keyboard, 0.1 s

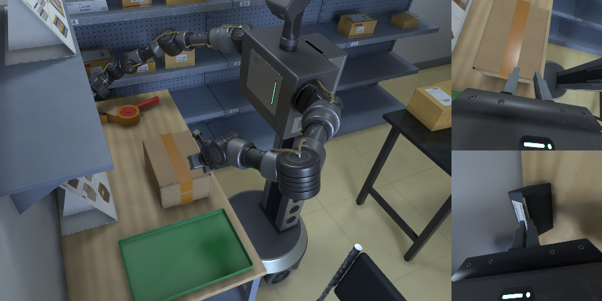R -603 1033 1392, -62 45 -65, 31 89 33, 5. L -34 907 898, -25 77 59, 92 0 39, 30. Base. Camera 1123, 4 68 73, 100 -6 0

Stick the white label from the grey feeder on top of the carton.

R> x5
